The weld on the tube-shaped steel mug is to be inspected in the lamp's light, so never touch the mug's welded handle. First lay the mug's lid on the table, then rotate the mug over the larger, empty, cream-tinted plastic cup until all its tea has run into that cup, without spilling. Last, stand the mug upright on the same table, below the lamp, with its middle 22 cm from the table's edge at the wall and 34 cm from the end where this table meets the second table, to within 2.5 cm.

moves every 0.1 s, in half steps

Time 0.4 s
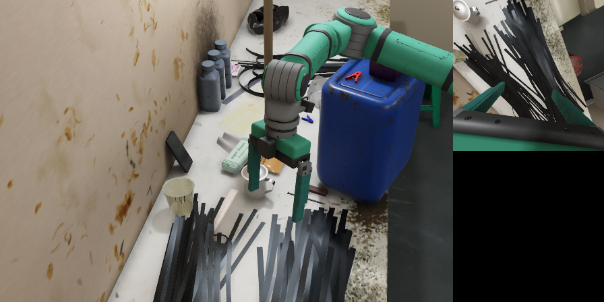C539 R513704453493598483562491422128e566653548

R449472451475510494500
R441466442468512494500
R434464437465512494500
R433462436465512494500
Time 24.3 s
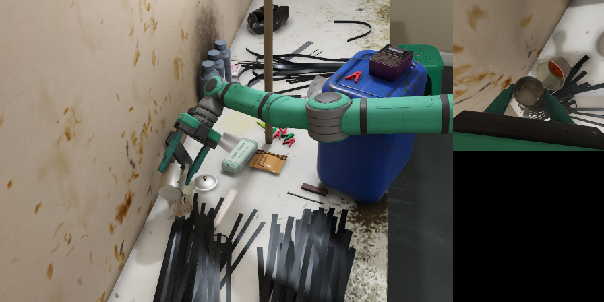C539 R447749529452561436575566506074e550688510

R503490502539486494500e489470460
R509488509532500504500
R515490511522514514500
R520488510519520519500
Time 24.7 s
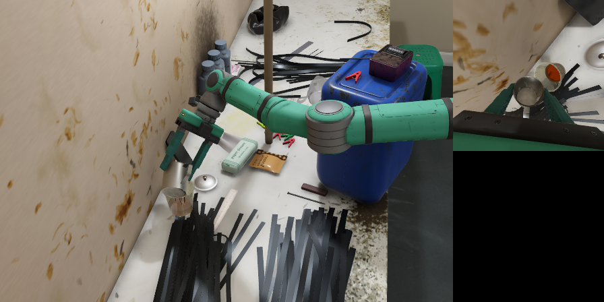C539 R449747531447570452572567518074e548683494

R524488515520522520500
R525488516521524518500
R527488517521524518500
R529486518523524516500
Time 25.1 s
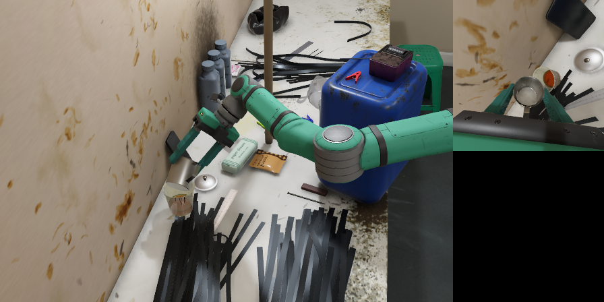C539 R455744534431567474565574518074e550684471

R529484521523524516500
R532484524524526515500
R534484525523526512500e527514423
R525488516516518509500e519508450
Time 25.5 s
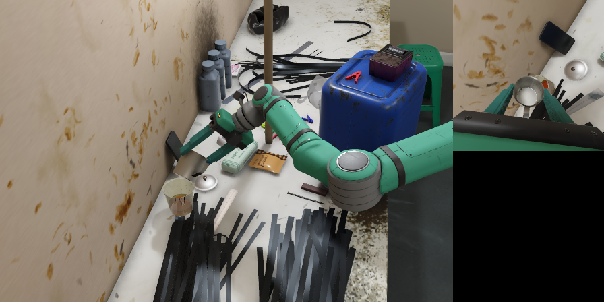C539 R462740539422562498561577520074e555688453

hold
hold
R502498501500500500500
hold
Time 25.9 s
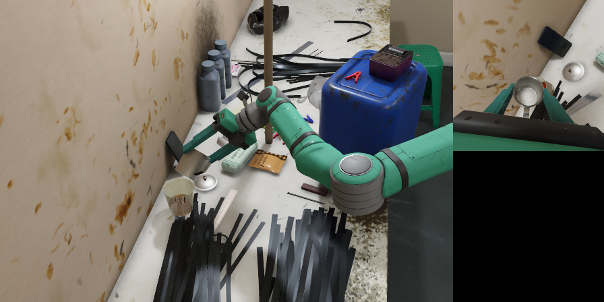C539 R463740540421561500560577520074e556688451

R511492508509508501500
R529484518518520506500
R543478526524526508500
R551476532525528503500
